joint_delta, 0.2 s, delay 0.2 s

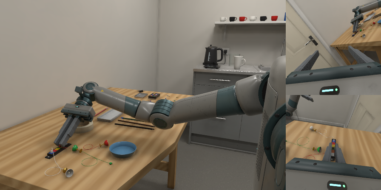R joints 62 11 -26 50 -96 94 -73, 769 -45 31, -8 82 -57, 100 9 0, 14. L joints 2 22 31 132 73 -64 128, 566 346 116, 87 -48 -7, -46 -77 -43, 128. Torso joints 568. Camera 173 477 409, 43 -87 -25, -90 -44 1

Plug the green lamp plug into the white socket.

R463536493718427495822500
